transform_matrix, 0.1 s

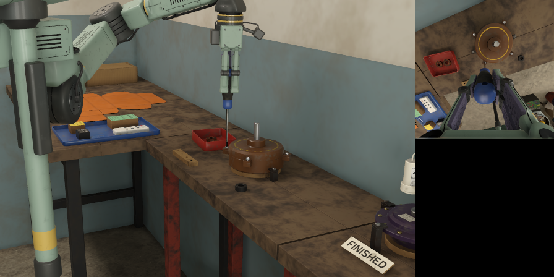R 630 -157 1017, -1 1 -100, -66 -75 0, 31. Base. Camera -400 -1068 1282, 69 66 -28, 69 -72 0
matrix: 0.754 -0.656 -0.013 0.630 -0.656 -0.754 0.011 -0.157 -0.017 0.001 -1.000 1.017; gripper: 0.031
base: 0.000 0.000 0.000

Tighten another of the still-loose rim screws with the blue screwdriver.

matrix: 0.341 -0.940 -0.006 0.629 -0.940 -0.341 0.016 -0.157 -0.017 0.000 -1.000 1.015; gripper: 0.022
